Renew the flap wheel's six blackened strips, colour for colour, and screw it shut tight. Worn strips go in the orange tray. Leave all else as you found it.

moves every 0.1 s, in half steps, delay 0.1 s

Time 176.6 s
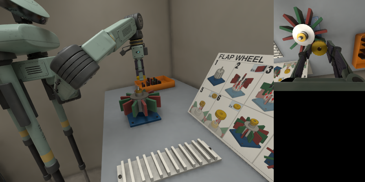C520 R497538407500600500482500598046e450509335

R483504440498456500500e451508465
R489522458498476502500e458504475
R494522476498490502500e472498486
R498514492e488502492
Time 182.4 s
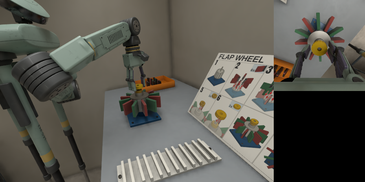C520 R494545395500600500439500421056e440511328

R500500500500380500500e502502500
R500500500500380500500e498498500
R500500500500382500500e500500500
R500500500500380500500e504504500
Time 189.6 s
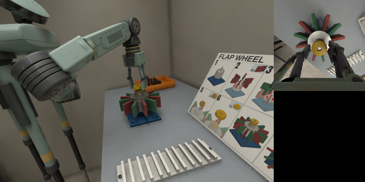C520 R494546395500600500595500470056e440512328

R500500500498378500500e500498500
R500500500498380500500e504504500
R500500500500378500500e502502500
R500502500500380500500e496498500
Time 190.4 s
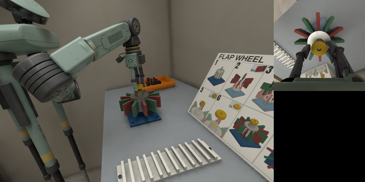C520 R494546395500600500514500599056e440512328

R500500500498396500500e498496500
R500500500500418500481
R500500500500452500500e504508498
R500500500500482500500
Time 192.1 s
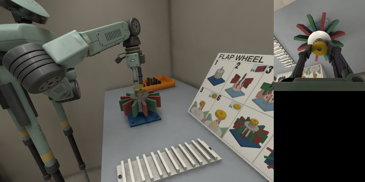C520 R494546395500600500536500593045e437507329

R500500500500618500500e498500498
R500500500500618500500e502504498
R500500502500620500500e504508498
R500500502500620498500e498498500
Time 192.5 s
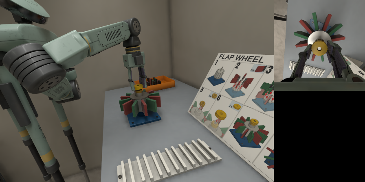C520 R494546395500600500594500534045e437507329

R500500502502620498500e494494500
R500500500502618498500e498500500
R500500500500618498500e504508498
R502500500500618500500e502502500
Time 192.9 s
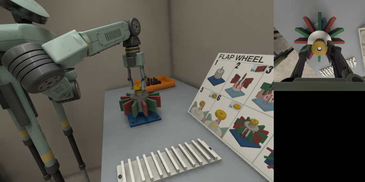C520 R493546395500600500587500451045e437507329

R502500500500620498500e498496502
R502500500500622498500e500498502
R502500500500618500500e500500500
R502500500500618500500e502500500
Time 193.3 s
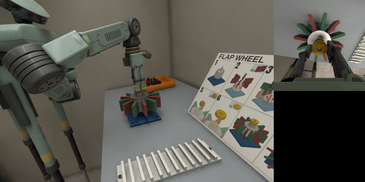C520 R493546395500600500519500402045e437507329

R502500500500620500500e500500500
R502500500500622500500e502502500
R502500500500620500500e500500500
R502500500500618500500e498494502
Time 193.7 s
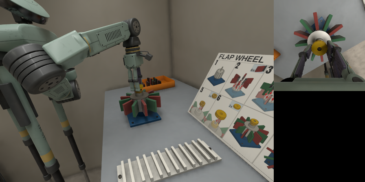C520 R493546395500600500438500422045e437507329

R500500500500618500500e498498500
R500500498500618500500e502506498
R500500498500606500500e500498502
R500500498500586500510e496494502
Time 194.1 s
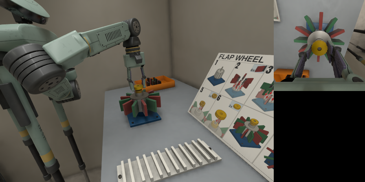C520 R494546395500600500400500491045e436507329

R500500500500550500500
Re502502500
hold
R500500500500494500500
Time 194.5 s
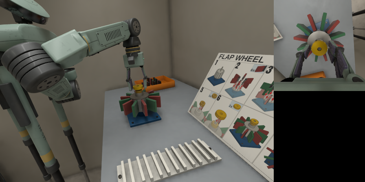C520 R494546395500600500401500513056e436506329

R500500500500468500500
R500500500500438500500
R500500500500408500500e522534494
R500500500500390500500e516524496
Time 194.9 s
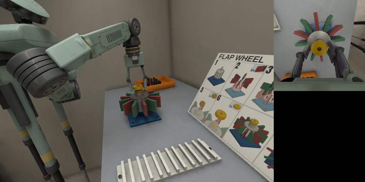C520 R494546395500600500404500472056e439511328

R500500500498384500500e506506500
R500500500498378500500e498498500
R500500500500382500500e500502500
R500500500500380500500e498500498
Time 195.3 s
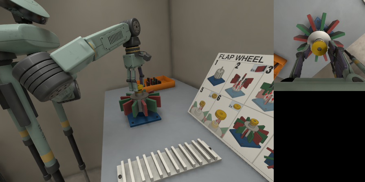C520 R493546395500600500457500409056e440512328

R500500500500382500500e496494500
R500500500500380500500e494492500
R500500500500380500500e500502500
R500500500500378500500e502502500
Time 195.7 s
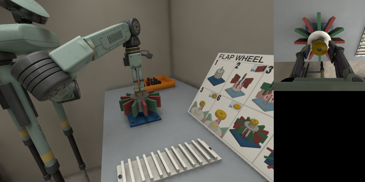C520 R494546395500600500540500408056e440512328

R500500500500378500500e498498500
R500500500500378500500e500500500
R500500500500382500500e502504500
R500500500500382500500e500500500
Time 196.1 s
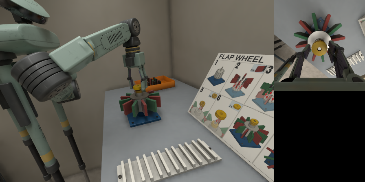C520 R494546395500600500596500471056e440512328

R500500500500382500500e500500500
R500500500498378500500e502504498
R500500500498380500500e500500500
R500500500500380500500e498496500
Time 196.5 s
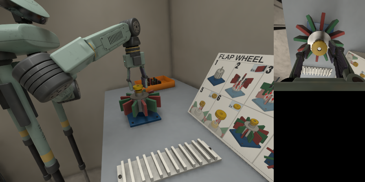C520 R494546395500600500584500554056e440512328

R500500500500382500500e502502500
R500500500500380500500e502502500
R500502500500380500500e498498500
R500500500500386500500e502500502
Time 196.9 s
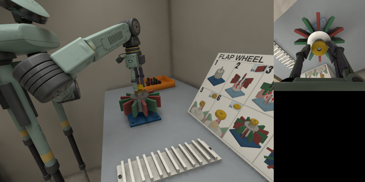C520 R494546395500600500514500599056e440512328

R500500500500396500500e498496502
R502500500500416500481
R500500498498452500500
R500500500
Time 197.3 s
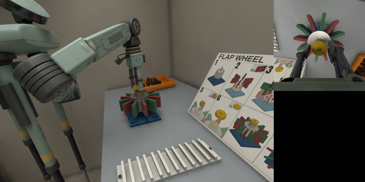C520 R494546395500600500457500590049e441514328

R500500500500498500500
R500500500500500500500
hold
hold
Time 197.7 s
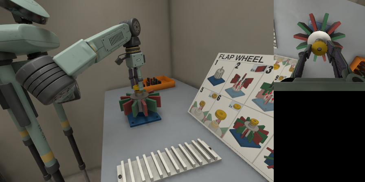C520 R494546395500600500455500590046e441514328

hold
R500500500500532500500e486478502
R500500500500566500500
R500500500500594500500
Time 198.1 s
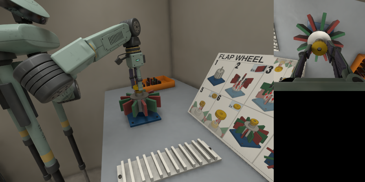C520 R494546395500600500476500597046e439511328

R500500500500610500500e480470506
R500500500500618500500e494490502
R500500500500620500500e498498500
R500500500500618500500e496494500
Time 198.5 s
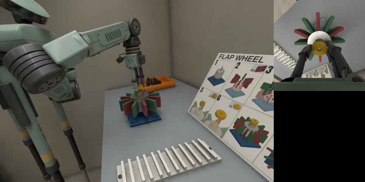C520 R494546395500600500554500584046e437507329

R500500500500620500500e500500500
R500500500500620500500e504508498
R500500500500620500500e502504500
R500500500500618500500e498496500
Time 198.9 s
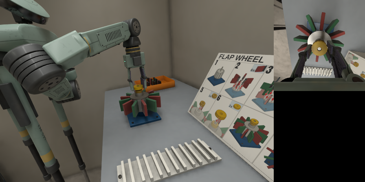C520 R494546395500600500599500513046e437507329

R500500500500620500500e500500500
R500500500500620500500e500500500
R500500500500622500500e500502500
R500500500500620500500e500500500
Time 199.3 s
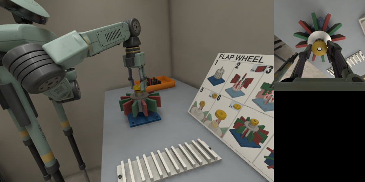C520 R494546395500600500575500434046e436507329

R500500500500620500500e502504498
R500500500500620500500e502500500
R500500500500620500500e496494502
R500500500500620500500e498498500
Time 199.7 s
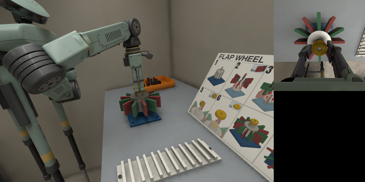C520 R494546395500600500498500400046e436506329

R500500500500620500500e506508498
R500500500500618500500e504506498
R500500500500618500500e498496502
R500500500500620500500e498498500
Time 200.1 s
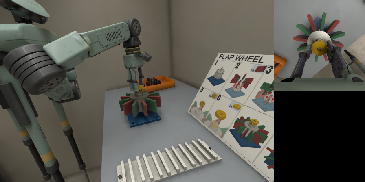C520 R494546395500600500423500436046e437507329

R500500500500616500500e500500500
R500500500500602500500e498498500
R500500500500584500510e498498500
R500500500500550500500
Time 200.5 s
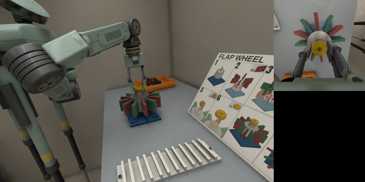C520 R494547395500600500400500505048e436506329

hold
Re502504500
R500500500500494500500
R500500500500470500500
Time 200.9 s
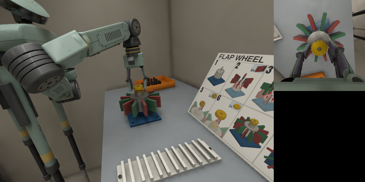C520 R494547395500600500401500511056e437507329

R500500500500438500500
R500500500500408500500e524536494
R500500500500390500500e512516498
R500500500500382500500e502502500
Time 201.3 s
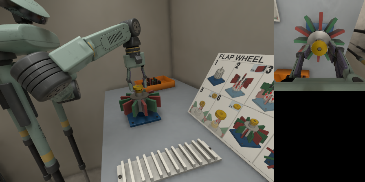C520 R494546395500600500411500454056e440512328

R500500500500382500500e496494500
R500500500500380500500e498498500
R500500500500380500500e502504500
R500500500500380500500e500502500
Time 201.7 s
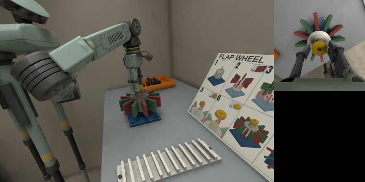C520 R493546395500600500477500403056e440512328

R500500500500380498500e498498500
R500500500500382498500e502502500
R500500500500378500500e502502500
R500500500498382500500e500496502
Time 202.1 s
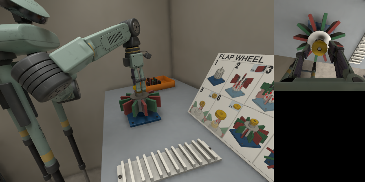C520 R494546395500600500559500419056e440512328

R500500500498380500500e500500500
R500500500500380500500e502502500
R502500500500382500500e500500500
R500500500500382500500e498498500
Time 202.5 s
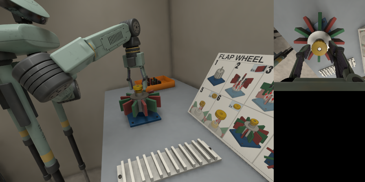C520 R494546395500600500600500492056e440512328

R498500500500380500500e502504500
R500500500500380500500e500500500
R502500500500382500500e500496502
R500500500498380500500e502502500
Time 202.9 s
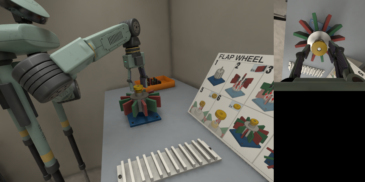C520 R494546395500600500570499571056e440512328

R500500500498382500500e502502500
R500500500500380500500e498498500
R500500500500382500500e500500500
R500500500500398500500e498496500
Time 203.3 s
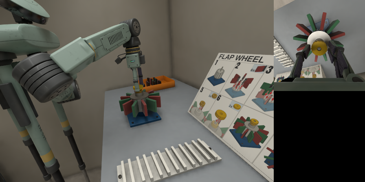C520 R494546395500600500494500600056e440513328

R500500500498416500480
R500500498498452500500
R500502500500482500500
hold
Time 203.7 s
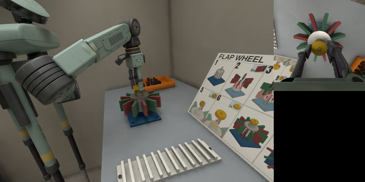C520 R494546395500600500455500589046e441514327

hold
hold
hold
hold
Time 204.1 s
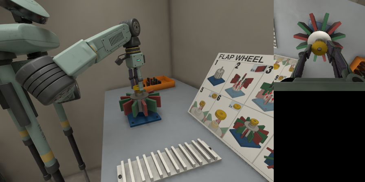C520 R494546395500600500455500589046e441515327

R500500500500546500500e480470504
R500500500500592500500
R500500500500612500500e474460506
R500500500502612500500e488482502
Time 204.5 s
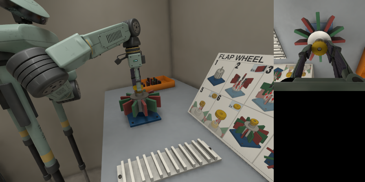C520 R494546395500600500506500600045e437508328

R500500500502610500500e496496500
R500500500500612500500e498498500
R500500500500614500500e498500500
R500500500500614498500e498500500
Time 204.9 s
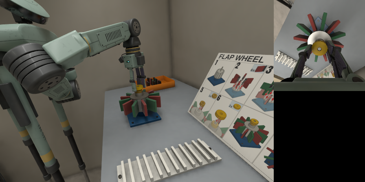C520 R493546395500600500576500565045e436506329

R500500500500610498500e498500498
R500500500500612498500e496498498
R500500500500612498500e498498500
R502500500500614498500e502508498
